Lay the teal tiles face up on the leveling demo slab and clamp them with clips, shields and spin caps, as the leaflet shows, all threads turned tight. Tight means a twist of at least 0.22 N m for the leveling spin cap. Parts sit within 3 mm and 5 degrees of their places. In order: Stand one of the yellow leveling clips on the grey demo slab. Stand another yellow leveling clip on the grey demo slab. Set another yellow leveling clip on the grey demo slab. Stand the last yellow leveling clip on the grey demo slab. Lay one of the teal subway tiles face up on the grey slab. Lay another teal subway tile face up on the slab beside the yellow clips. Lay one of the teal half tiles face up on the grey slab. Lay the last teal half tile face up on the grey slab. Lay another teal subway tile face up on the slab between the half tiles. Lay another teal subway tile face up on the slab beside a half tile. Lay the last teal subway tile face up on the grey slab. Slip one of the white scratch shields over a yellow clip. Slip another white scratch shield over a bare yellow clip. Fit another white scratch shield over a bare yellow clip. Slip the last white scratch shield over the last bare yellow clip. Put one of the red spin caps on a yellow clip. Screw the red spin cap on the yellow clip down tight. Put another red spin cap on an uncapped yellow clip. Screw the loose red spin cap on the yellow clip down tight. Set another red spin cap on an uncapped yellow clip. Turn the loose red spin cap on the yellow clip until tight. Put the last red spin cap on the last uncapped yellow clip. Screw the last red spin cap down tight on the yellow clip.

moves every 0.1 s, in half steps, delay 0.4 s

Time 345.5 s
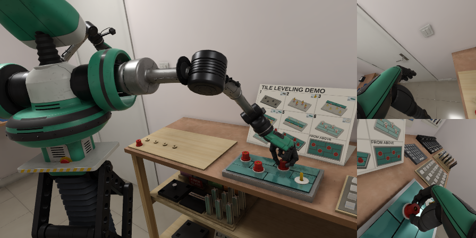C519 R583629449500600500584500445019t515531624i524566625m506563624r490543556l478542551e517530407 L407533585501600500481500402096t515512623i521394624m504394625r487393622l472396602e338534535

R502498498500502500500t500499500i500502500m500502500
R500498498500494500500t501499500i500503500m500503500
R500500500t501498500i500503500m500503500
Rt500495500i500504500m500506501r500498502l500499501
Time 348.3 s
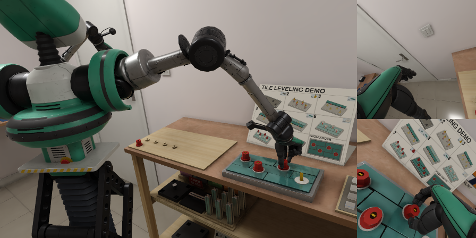C519 R585628449501600499561500579035t515522624i523571625m506572625r490541566l478539559e519516418 L407533585500600500481500402096t515512623i521394624m504394625r487393622l472396602e338534535

R500502500500496500500t500503500i500496500m500496500
R498500498500518500500t501507498i500497499m500497499
R498500498500556500500t502521493i499491497m499492496r500500497l501501498
R500500498500586500500t504533486i498484494m499487493e483450465
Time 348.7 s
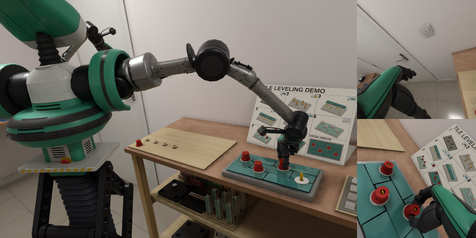C519 R585629450501600500517500599025t515526624i523567625m506566625r490541566l478539559e522524424 L408533585500600500481500402096t515512623i521394624m504394625r487393622l472396602e338534535

R500498498500594500500t505533486i497483494m499487494r500500497l501500497
R500498498502590498500t506533486i497481493m500487494r500500497l500500498
R500498498500574498500l500500498
R498498498498554500500t506530488i498483494m500488495r500500497l500500498
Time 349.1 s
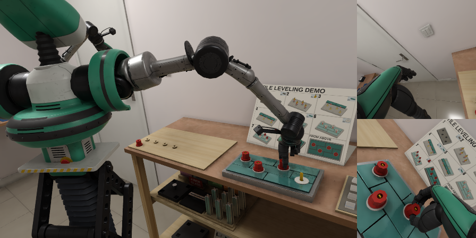C519 R585629449501600499539500592019t514530623i524565625m506562624r490541565l479539558e522522423 L408533585500600500481500402096t515512623i521394624m504394625r487393622l472396602e338534535

R496500501498542502500t506527490i497484495m500490496r500500497l501501498
R496500501500538502500t506523492i497487496m499491497l501501498e478542449
R496500501500538500500t506515495i497491497m500495498r500501497l500501498
R498502500500546500500t506513497i498492498l500500498
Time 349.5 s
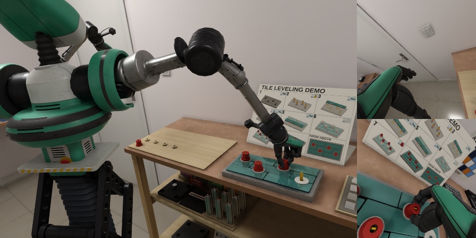C519 R584629448502600499583499556017t513531623i524565625m506561623r490541561l479540556e517517412 L407533585501600500481500402096t515512623i521394624m504394625r487393622l472396602e338534535

R498502500500570500500t505514496i498490497m500495498r500501498l500500498
R496502503500592500500t505516495i498489497l500501498
R496504503500602500500t504518494i498488496m500494498r499501499
R498502502498592500500t505524491i498485495m500491496
